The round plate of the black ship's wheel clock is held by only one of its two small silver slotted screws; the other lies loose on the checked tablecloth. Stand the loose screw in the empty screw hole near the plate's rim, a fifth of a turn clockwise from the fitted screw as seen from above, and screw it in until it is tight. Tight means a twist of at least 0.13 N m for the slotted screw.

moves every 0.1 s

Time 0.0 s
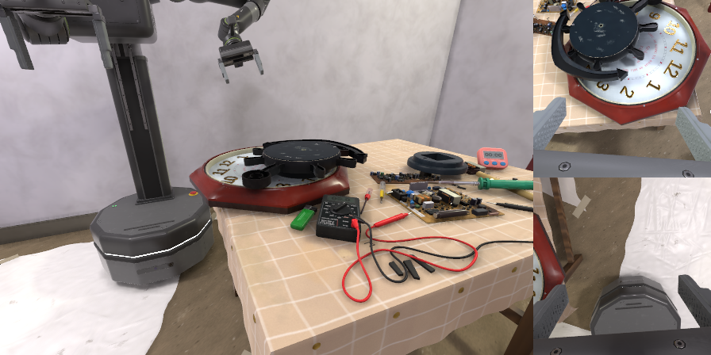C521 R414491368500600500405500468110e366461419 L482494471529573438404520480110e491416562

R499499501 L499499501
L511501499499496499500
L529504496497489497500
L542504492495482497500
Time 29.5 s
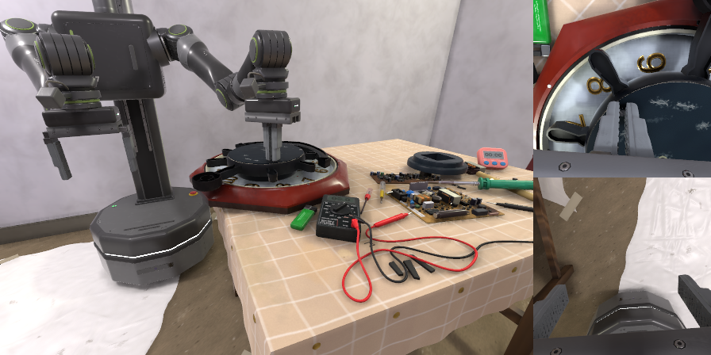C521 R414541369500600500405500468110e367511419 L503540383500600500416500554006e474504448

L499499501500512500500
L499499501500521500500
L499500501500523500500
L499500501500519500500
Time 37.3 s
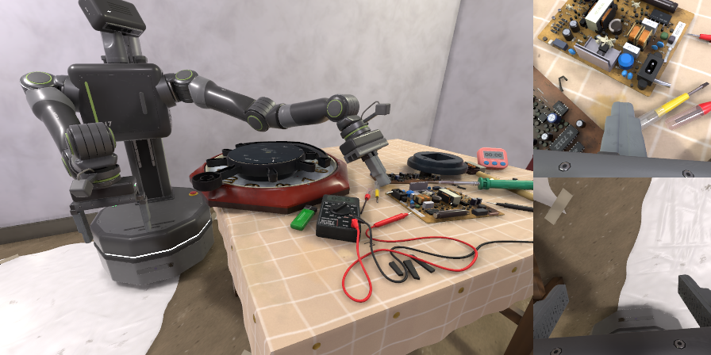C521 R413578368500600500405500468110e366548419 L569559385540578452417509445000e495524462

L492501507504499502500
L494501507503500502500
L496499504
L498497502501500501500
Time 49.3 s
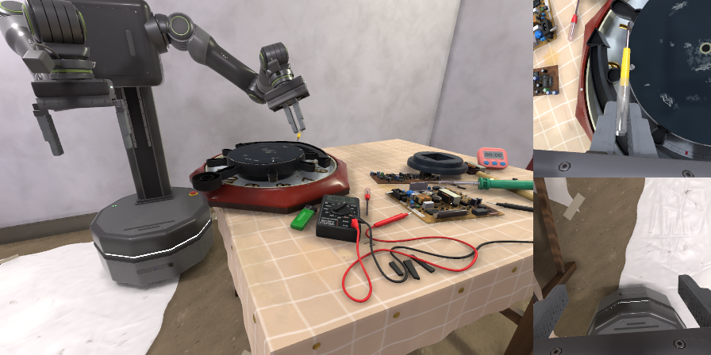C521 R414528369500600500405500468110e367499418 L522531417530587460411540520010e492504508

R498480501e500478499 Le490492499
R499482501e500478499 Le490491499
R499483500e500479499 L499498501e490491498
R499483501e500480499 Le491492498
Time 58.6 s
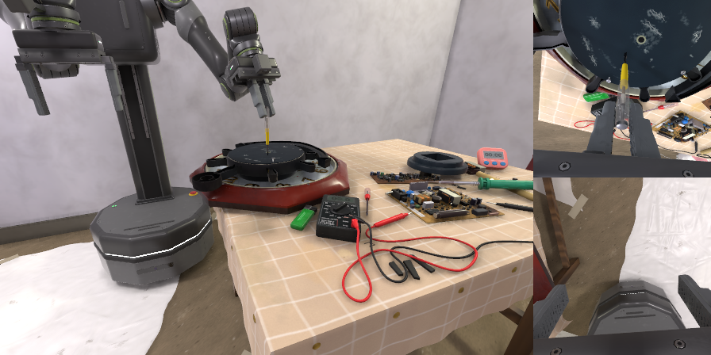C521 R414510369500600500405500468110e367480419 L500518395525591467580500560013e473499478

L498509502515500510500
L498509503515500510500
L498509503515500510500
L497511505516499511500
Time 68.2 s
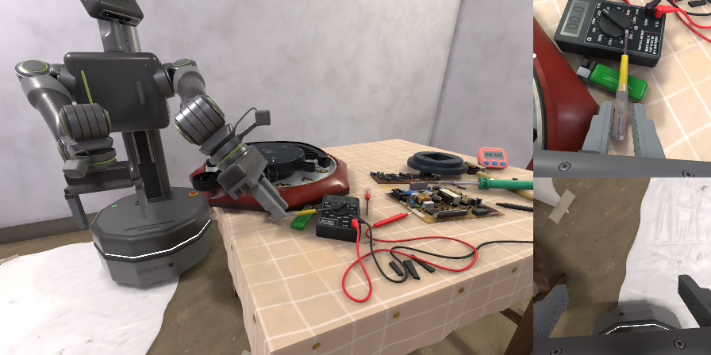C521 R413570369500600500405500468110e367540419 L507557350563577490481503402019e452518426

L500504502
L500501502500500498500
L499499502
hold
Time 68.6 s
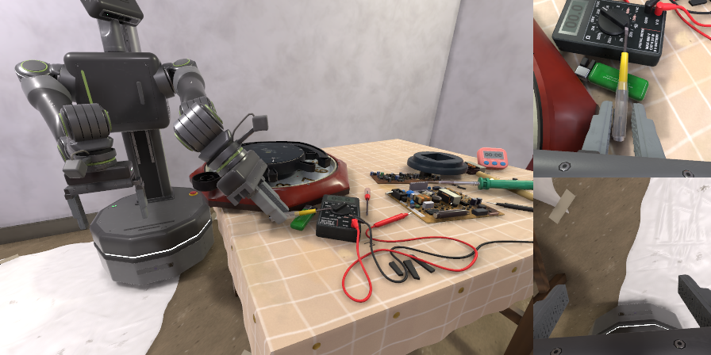C521 R413570369500600500405500468110e367540419 L507558350565575490480504402019e451519427

L499499502499500500497
hold
hold
hold
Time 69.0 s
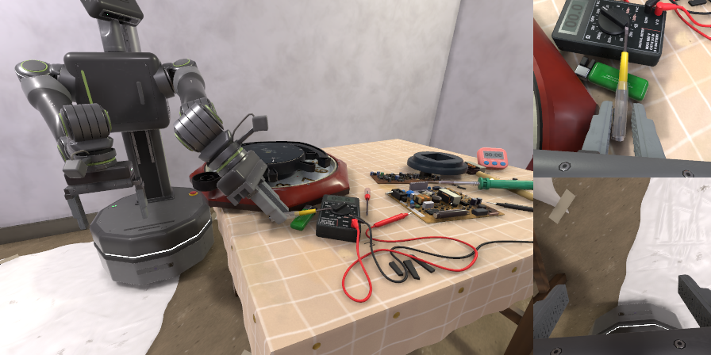C521 R413570369500600500405500468110e367540419 L507558350565575489480503402019e451520427

hold
L499498502500500500497
hold
L499498502500500500497
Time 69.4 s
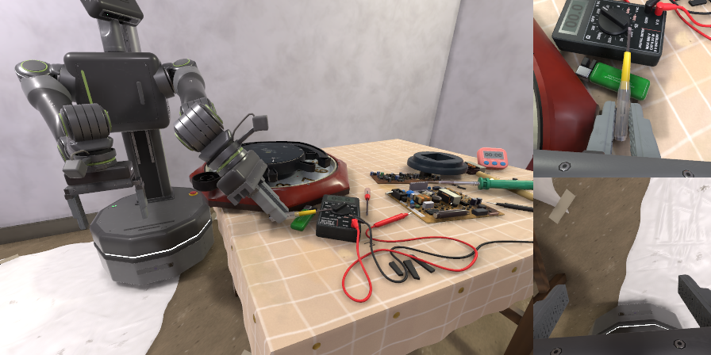C521 R413570369500600500405500468110e367540419 L507558350565575490480503402013e452520427

hold
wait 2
L498494502
L498489502
L498477503
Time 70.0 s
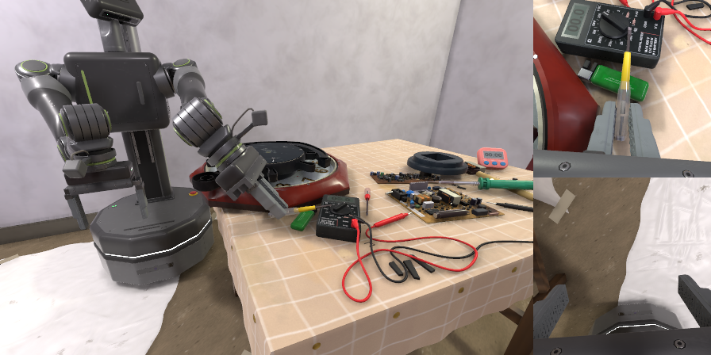C521 R413570368500600500405500468110e367540419 L506555350565575490480503402013e452520427

L497466505500501500500
L497460508500502500500
L497461511501503501500
L496465516501505502500
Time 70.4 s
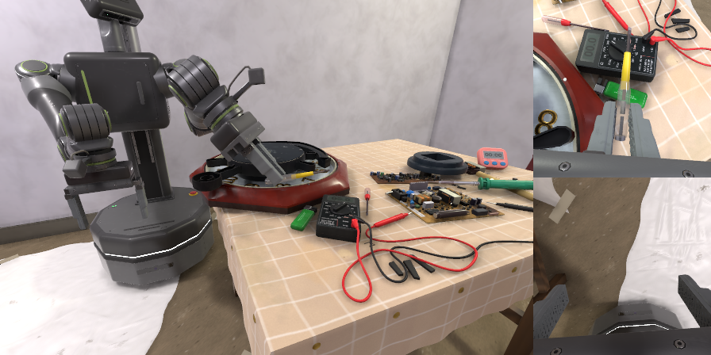C521 R413570369500600500405500468110e367540419 L505538354563576487476503403013e454520428

L496469522500508502500
L497476529499511502500
L497483532499514502500
L498490528499513501500
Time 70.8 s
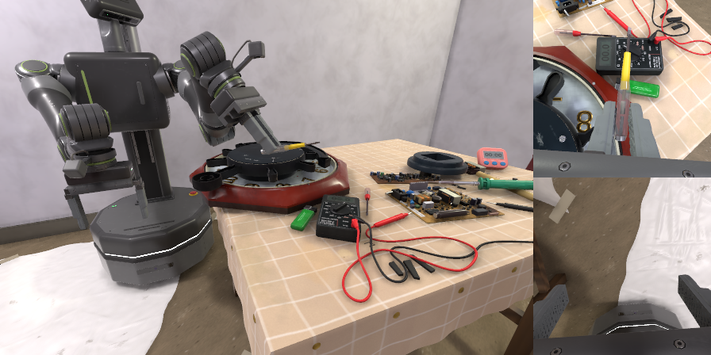C521 R413570369500600500405500468110e367540419 L503529366558578475459501409013e461529436

L498494521499510501500
L498496514500507500500
L499498508500504500500
L499499504
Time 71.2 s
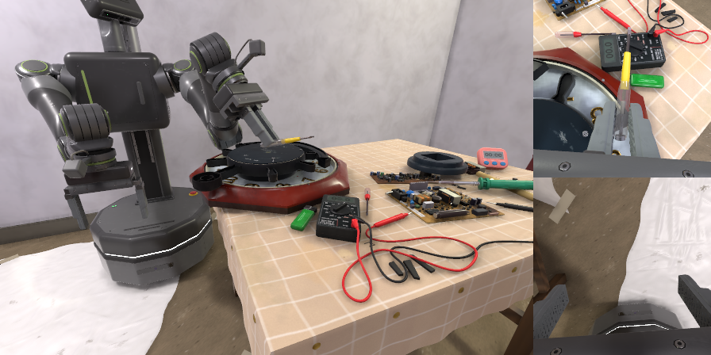C521 R413570369500600500405500468110e367540419 L503528371555578469451500413013e466534442

hold
hold
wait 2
L500499500
L500499499
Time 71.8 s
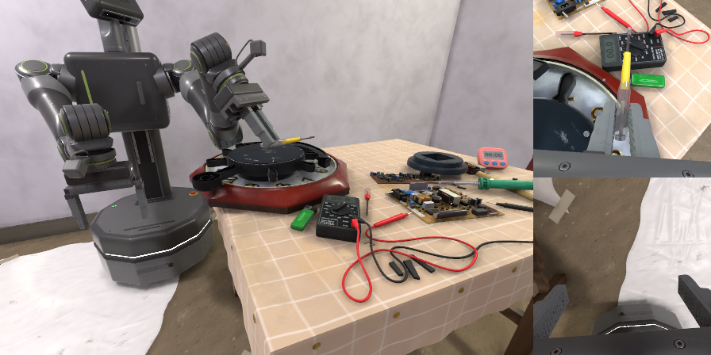C521 R413570368500600500405500468110e367540419 L503528371555578469451500413013e466534442

hold
L499498500
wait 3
R499498501
R499496501 L499500501
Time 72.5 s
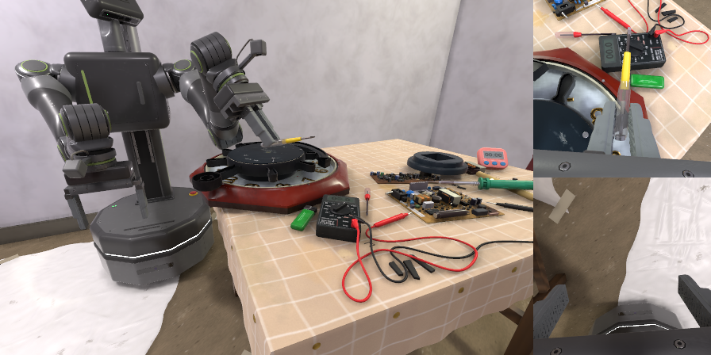C521 R413569369500600500405500468110e367540419 L503528371555578469451500413013e466534442

R499494500e500493498 Le499498501
R499492500e499490498 Le498496502
R499491501e499489498 Le498496502
R499490501e500489498 Le498496502
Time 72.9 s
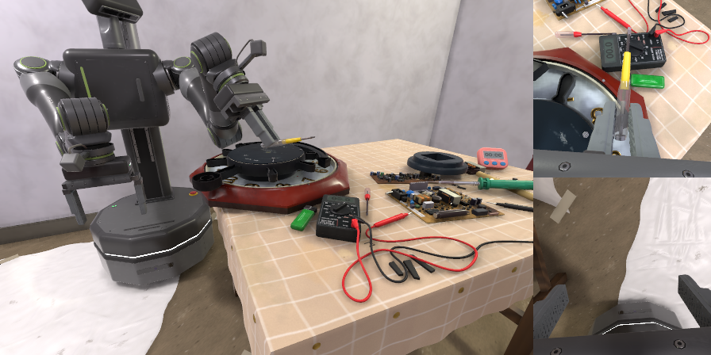C521 R413566368500600500405500468110e367537419 L503528371555578469451500413013e465533443

R500488501e500487498 Le497495503
R499486501e500485498 Le497494504
R499485501e499484498 Le497493504
R499484500e499483498 Le496493504
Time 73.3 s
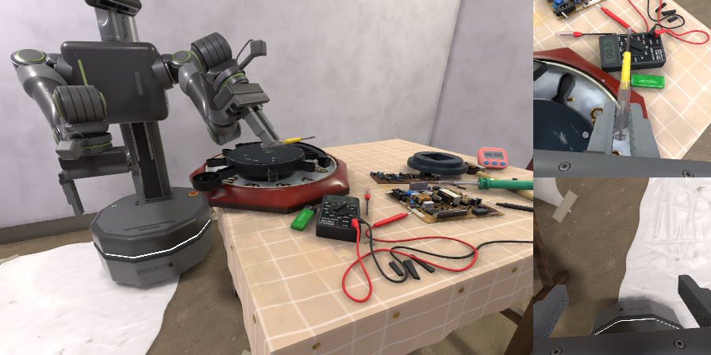C521 R413561369500600500405500468110e367531419 L503528371555578469451500413013e464531445

R499483500e499481498 Le496492505
R499481501e500480498 Le496491505
R499480501e500479498 Le496490505
R499479501e500479498 Le496490506
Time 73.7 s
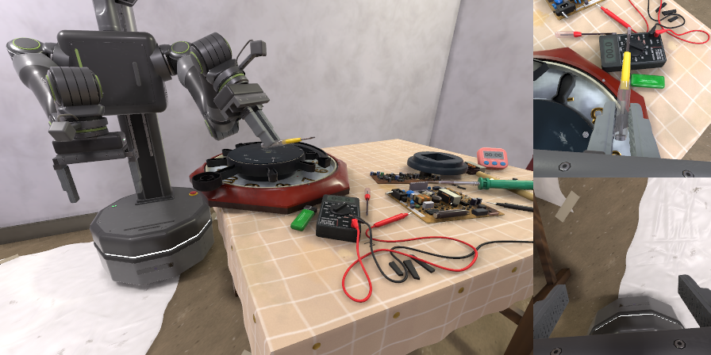C521 R413553369500600500405500468110e367523419 L503528371555578469451500413013e463527447

R499478501e500478498 Le495489505
R499478501e500478498 Le495489505
R499478501e500478497 Le495488505
R499477500e500477497 Le496488505
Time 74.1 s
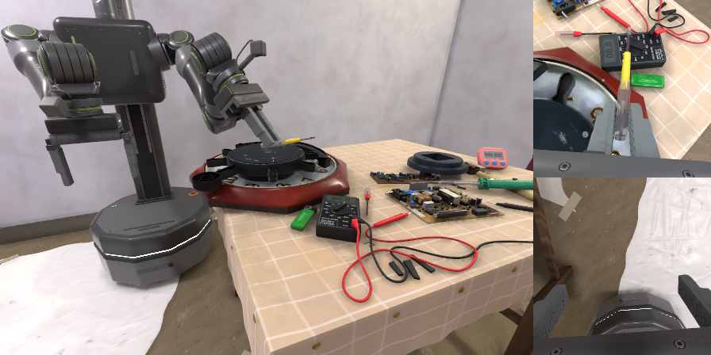C521 R413543369500600500405500468110e367514419 L503528371555578469451500413013e461522450

R499476500e500477497 Le496487505
R499477501e500477497 Le495487505
R499478501e500478498 Le495486504
R499479501e500478498 Le495486504
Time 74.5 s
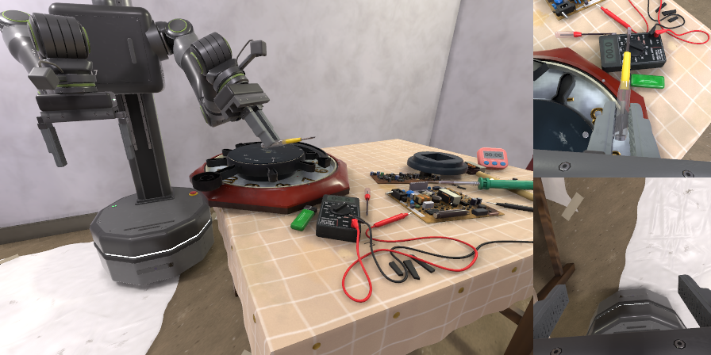C521 R413533368500600500405500468110e367504418 L503528371555578469451500413013e459517453

R499479501e500478498 Le496486504
R499479501e500478498 Le496485503
R499480501e500478498 Le496485503
R499480501e499478498 Le496484503
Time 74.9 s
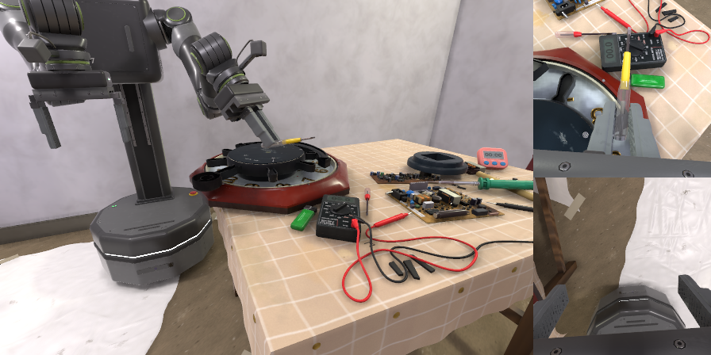C521 R414524368500600500405500468110e367495419 L503528371555578469451500413013e457511455

R499480501e499478498 Le496483503
R499481501e499478498 Le496483502
R499482501e499479498 Le496483502
R499483501e499479498 Le497483501
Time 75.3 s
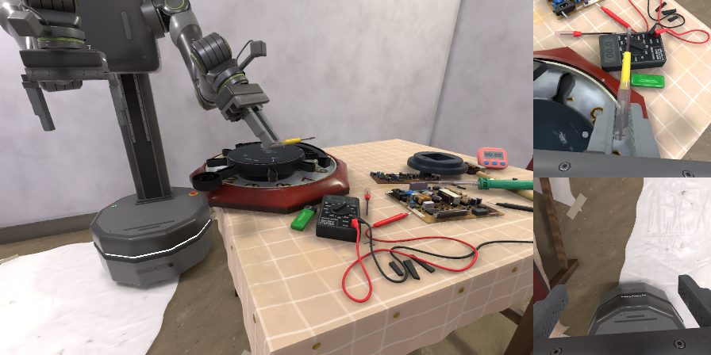C521 R414516369500600500405500468110e367487419 L503528371555578469451500413013e455504457

R499484501e499481498 Le497484500
R498485501e499484498 L499498501e498486500
R498487501e499486497 Le498489499
R499488500e500487497 Le498490499
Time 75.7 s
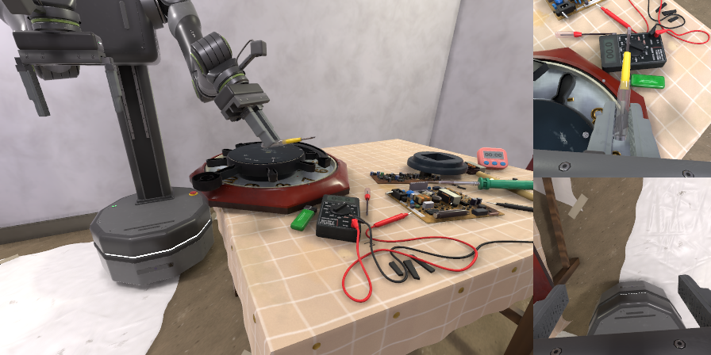C521 R414510369500600500405500468110e367480419 L503528371555578469451500413013e454499458

R499490500e500489497 Le499491498
R499492501e500491497
R498493501e500493498
R499495501e500494498
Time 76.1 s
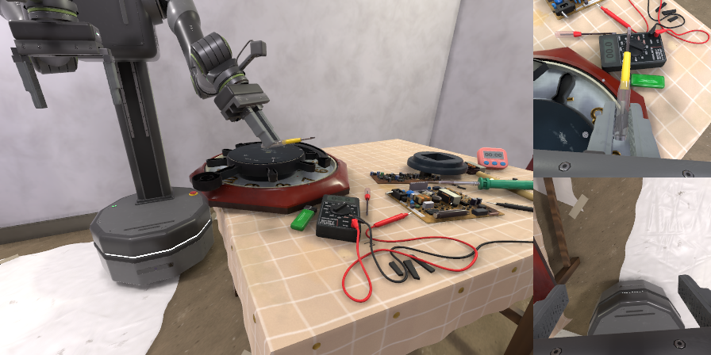C521 R414507368500600500405500468110e367477419 L503528371555578469451500413013e453496458

R499497501
hold
hold
L499497502
L496497511501502501500
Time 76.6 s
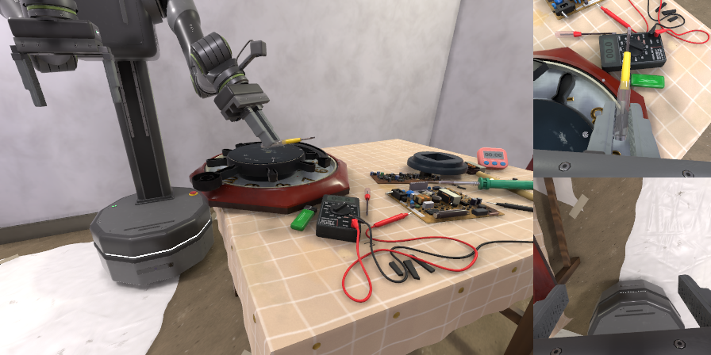C521 R414506368500600500405500468110e367476419 L503528371555578469451500413013e453496458

L493498522503505501500
L490498533504508502500
L487498540505510503500
L487499543505511503500
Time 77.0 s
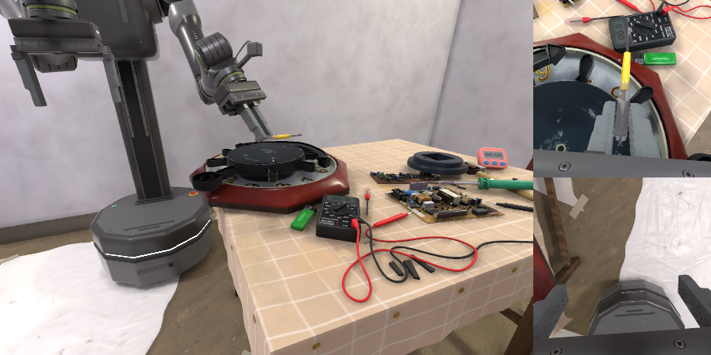C521 R414506369500600500405500468110e367476419 L498528384549581468442503419013e454503470

L487500544505511502500
L486501544505511502500
L486501544505511503500
L487502544505511503500
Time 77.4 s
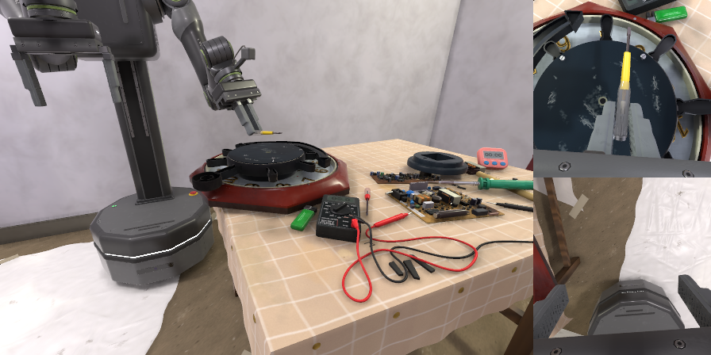C521 R414506368500600500405500468110e367476419 L492528403540585466429505430013e455508488

L487504544505511503500
L487510542505511502500
L488516538504509502500
L492519527503506502500
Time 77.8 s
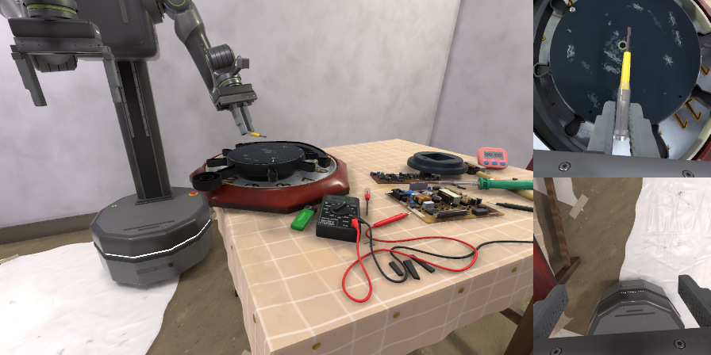C521 R414506369500600500405500468110e367476419 L486533421531589466418507443013e456510507

L495518514502503501500
L497514506
L498508502
L499503500
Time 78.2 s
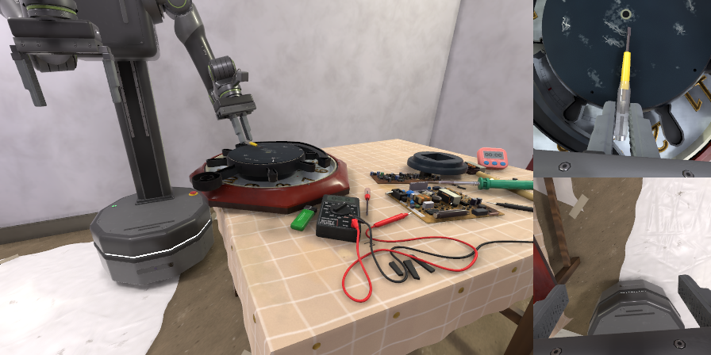C521 R414506368500600500405500468110e367476419 L484539425529590467417507445013e453511511

L500501500500500500508
hold
hold
hold
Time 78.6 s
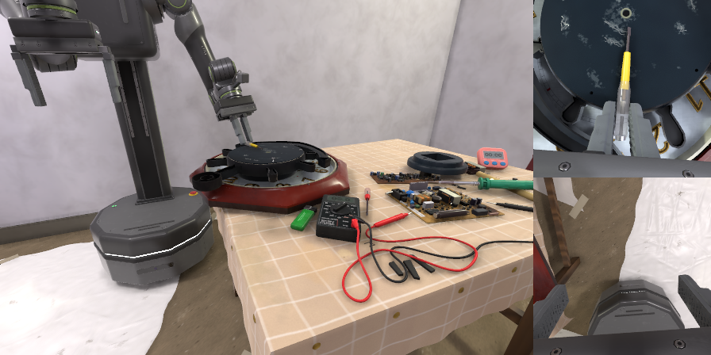C521 R414506368500600500405500468110e367476419 L485540424529590467417507445013e453511511

hold
hold
hold
hold
L498499501495501501500
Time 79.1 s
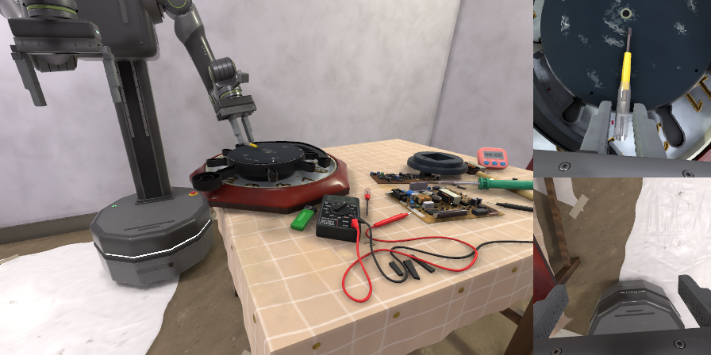C521 R414506368500600500405500468110e367476419 L485540424529589466417506445021e453511511

L498499502489501502500
L498499504484500502500
L498499503480499503500
L498500502477498504500
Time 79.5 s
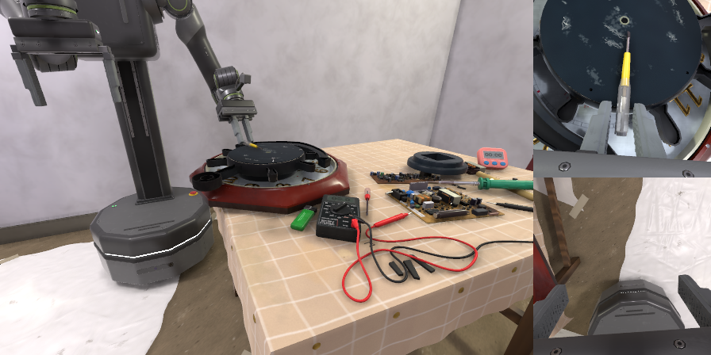C521 R414506369500600500405500468110e367476419 L484540425527579444417489445021e453510524

L497500502477497505500
L497500503477497505500
L498501502478496504500
L498501501481495503500
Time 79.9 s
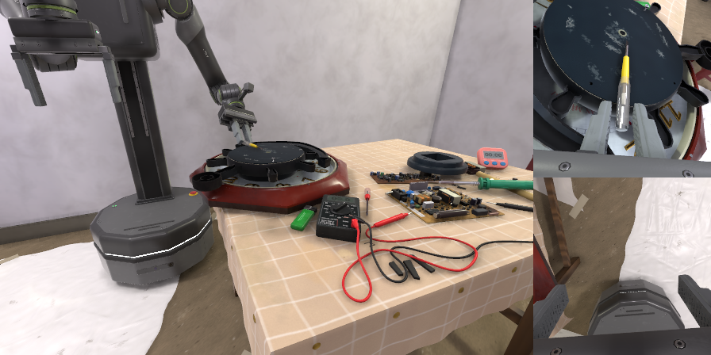C521 R414506369500600500405500468110e367476419 L483541426527557423421466448021e449508538

L497500500484495503500
L498500500488497502500
L499500501492498501497
L499499501496499501496
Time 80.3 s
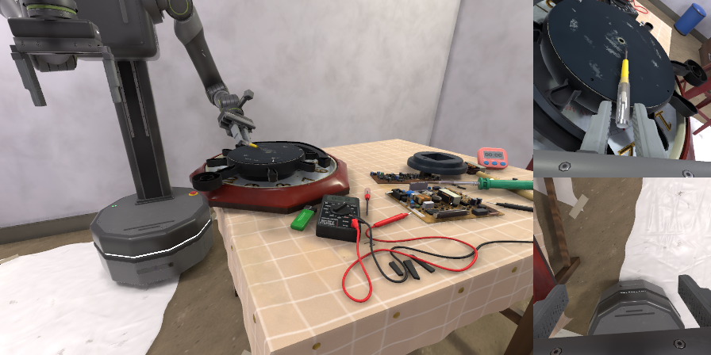C521 R414506368500600500405500468110e367476419 L483541426529545416425456451021e443508541

hold
L499499500
hold
L499499500500500500497
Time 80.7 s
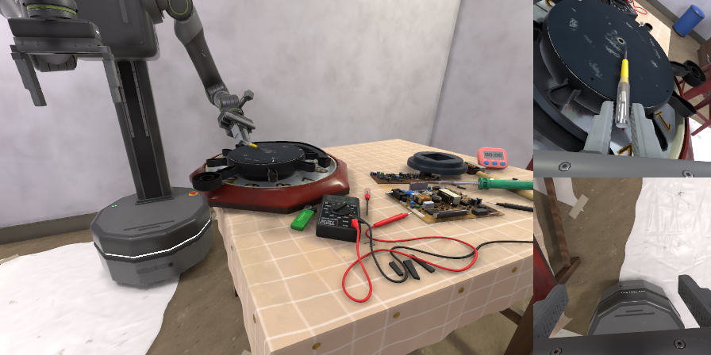C521 R414506368500600500405500468110e367476419 L483541426529545415425456451014e443508541

hold
L499499500500500500497
hold
L499499501500500500497
